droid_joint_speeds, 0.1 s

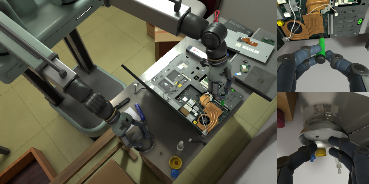R joints -3 69 73 9 -24 -103, 681 -124 37, 70 10 -71, -15 99 -1, 20, tips 0 -19 146, 12 18 147, -12 18 147. L joints 2 88 265 6 -63 -111, 837 177 136, 42 -8 -90, 29 96 5, 6, tips 0 11 145, 12 -11 146, -12 -14 146. Torso joints 636. Camera 864 -259 828, -36 32 -87, 78 62 -10

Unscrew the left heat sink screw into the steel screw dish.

[0.00, 0.00, 0.001, 0.00, 0.00, 0.00, 0.84, 0.000, 0.000, 0.000, 0.000, 0.000, 0.000, 0.000, 0.000, 0.000, -0.15, 0.01, 0.017, -0.52, -0.10, 2.35, 1.00, 0.000, 0.000, 0.000, 0.000, 0.000, 0.000, 0.000, 0.000, 0.000, 0.000]
